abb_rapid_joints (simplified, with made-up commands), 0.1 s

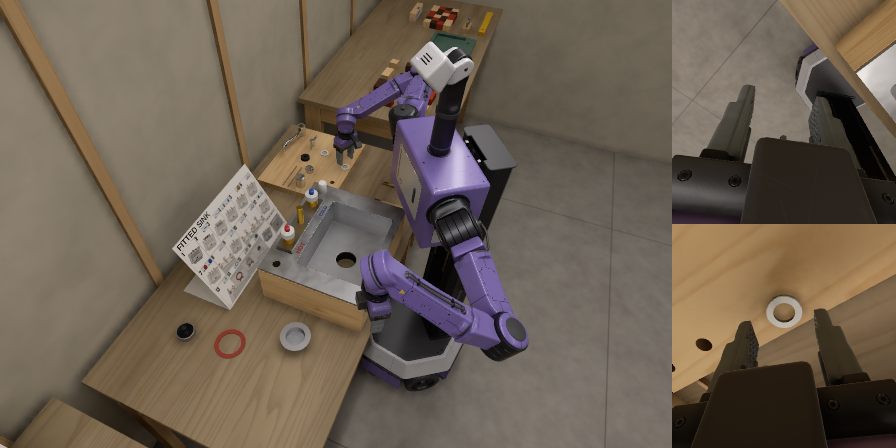R joints 80 128 70 132 53 76 -138, 216 -490 80, 0 0 -100, -84 -54 0, 53. L joints 154 101 52 128 -14 -157 101, 340 399 327, 0 0 -100, 0 -100 0, 51. Torso joints 765. Base. Camera 540 917 1323, -13 -64 -76, -98 20 0
T_ROB_R: MoveAbsJ [79.5,127.9,69.8,131.7,53.5,76.1,-138.1], v10, fine, tool0;
T_ROB_R: g_MoveTo 52.8;
T_ROB_L: MoveAbsJ [154.0,101.0,52.2,127.9,-14.0,-157.1,100.5], v10, fine, tool0;
T_ROB_L: g_MoveTo 51.0;
Set_torso [765.0];
Set_base [0.0,0.0,0.0];

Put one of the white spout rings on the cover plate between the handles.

T_ROB_R: MoveAbsJ [79.9,126.7,67.8,130.9,52.7,74.5,-136.8], v80, fine, tool0;
T_ROB_L: MoveAbsJ [154.0,100.9,52.1,127.8,-14.1,-157.0,100.5], v10, fine, tool0;
